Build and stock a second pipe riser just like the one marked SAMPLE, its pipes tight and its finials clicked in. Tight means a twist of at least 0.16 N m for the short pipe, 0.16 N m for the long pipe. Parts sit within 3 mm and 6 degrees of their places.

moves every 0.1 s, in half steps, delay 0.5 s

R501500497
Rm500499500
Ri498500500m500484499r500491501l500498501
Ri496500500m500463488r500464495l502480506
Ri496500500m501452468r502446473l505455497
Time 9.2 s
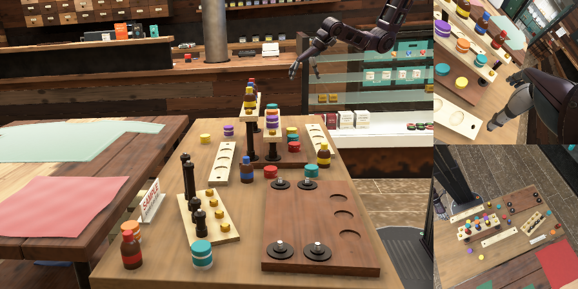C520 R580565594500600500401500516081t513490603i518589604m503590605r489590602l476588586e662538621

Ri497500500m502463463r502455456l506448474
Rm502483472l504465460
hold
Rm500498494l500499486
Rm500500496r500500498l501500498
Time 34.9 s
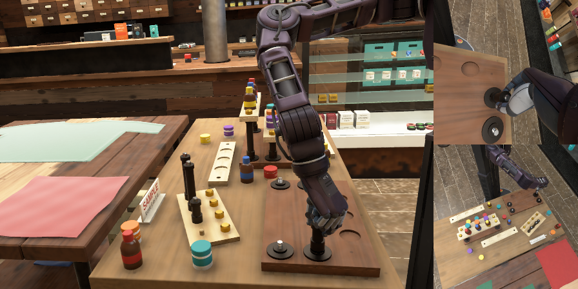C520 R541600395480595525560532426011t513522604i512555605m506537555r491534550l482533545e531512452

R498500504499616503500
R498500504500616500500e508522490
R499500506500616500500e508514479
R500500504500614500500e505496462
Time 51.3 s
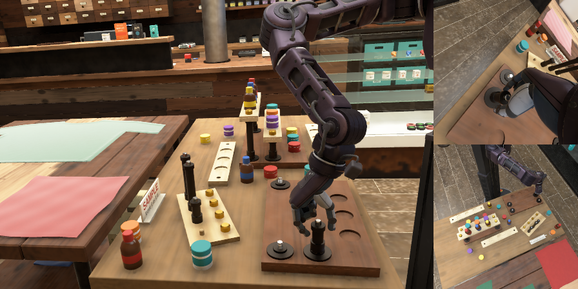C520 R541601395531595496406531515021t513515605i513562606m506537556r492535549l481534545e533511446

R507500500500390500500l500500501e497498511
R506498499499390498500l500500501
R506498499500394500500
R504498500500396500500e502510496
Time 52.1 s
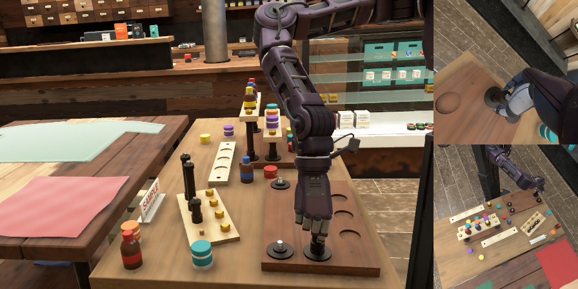C520 R541601395504595532487532406021t513516605i513562606m506537562r492534555l482533549e531510454

R504500502500386500500e510512470
R502498503501394502500
R502498503501414502500
R501498502500440500500
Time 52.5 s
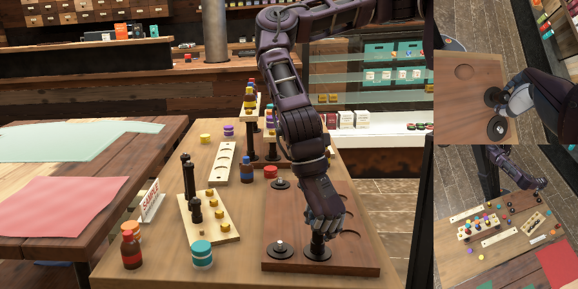C520 R541601395481595526555532423021t513516605i513562606m506537562r492534555l482533550e532514453

R501500502500468500500
hold
hold
hold
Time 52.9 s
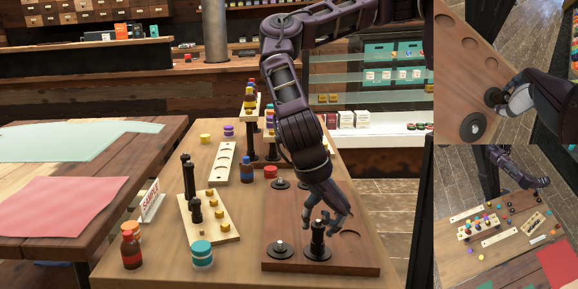C520 R541601395469595504594532486021t513516605i513562606m506537562r492534555l482533550e533517448

R503500498500504500500t500506500i500494500
R503500498500506500500
R502500499500506500500t500506500i500494500
R502498499501510502500t500501500i500493500
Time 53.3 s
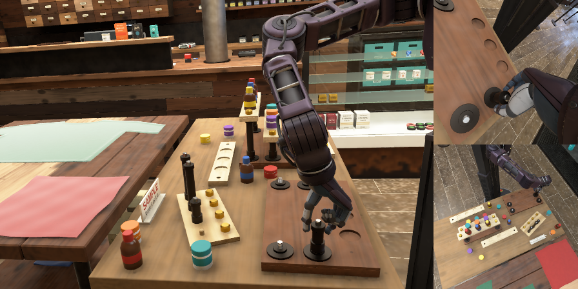C520 R541601395469595493593532521021t513516605i513562606m506537562r492534555l482533550e534518446

R503498498501528502500t500502499i500497499
R503498498500548500500t501509498i501491498m500500499l500500499
R502500496500572500500t502517496i502485495m500500497r500500497l501500498e493492516
R501500494500592500500t503520494i503482494
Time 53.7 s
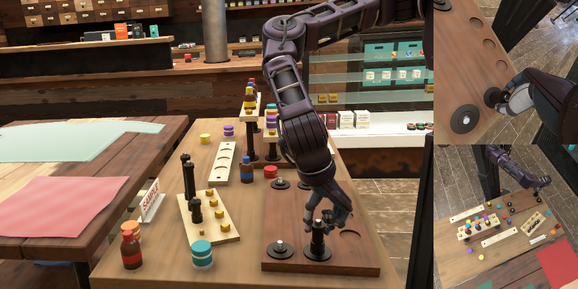C520 R541601395469595494593532519015t513520605i513558606m506537562r492534555l482533550e534518446

R501498494498600501500m500500497l501500498
R500498496498602501500t503520494i503482494m500500497r500500498l500500498e490482522
R500498496498604501500r500500498
R500498496500602500500i502481493m500500497r500500498l500500498
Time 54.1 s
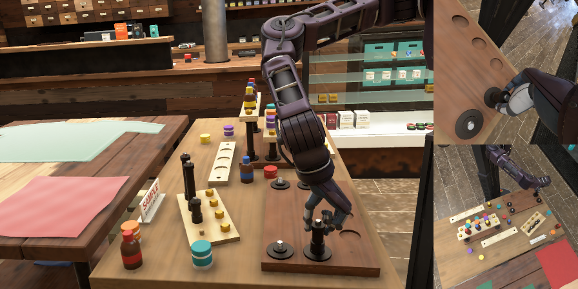C520 R541601395468595502595532495013t512521605i513556606m506537562r492534555l482533550e534518448

R499500498500602500500e495494519
R499500498500600500500t504519494m500500498r500500498l501501498
R499498498500582500500m500500498r500500498
R500498500500562500500
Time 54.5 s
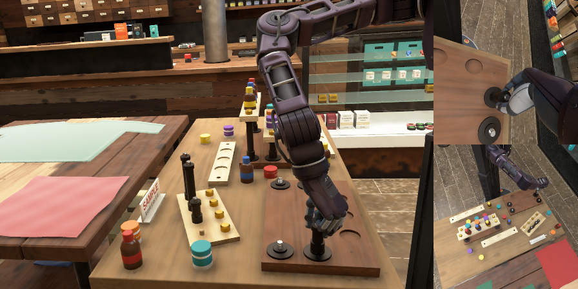C520 R541601395477595522568532434011t512522604i514555606m506537558r492534552l482533547e532515452

R502498499501534502500t505519494m500501498r499501498l500500498
hold
R503498498500502500500
hold
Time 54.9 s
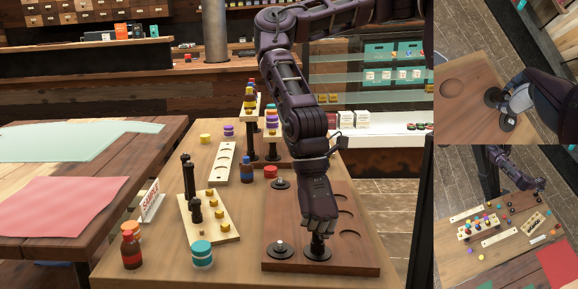C520 R541601394497595531509532405011t511522604i514555605m506537555r492534550l483534545e531513456

hold
R504500500500506500500t506529488i504474488r500501500l500501500
R504500500502514499500t507537482i506466481
R502500499502524499500t507537481
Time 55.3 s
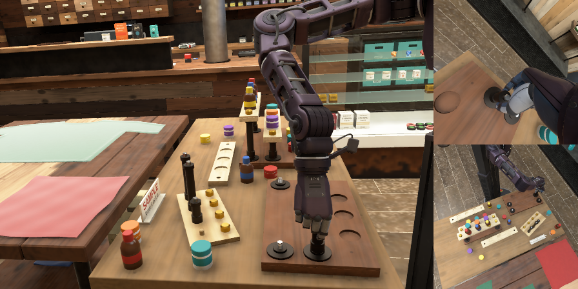C520 R541601394503595531489531406012t512522605i514555605m506538553r492535548l482534543e531515457

R502500499501530502500t506537481
R503500501501534502500r500501499
R502500499502534499500
R502500499502534499500
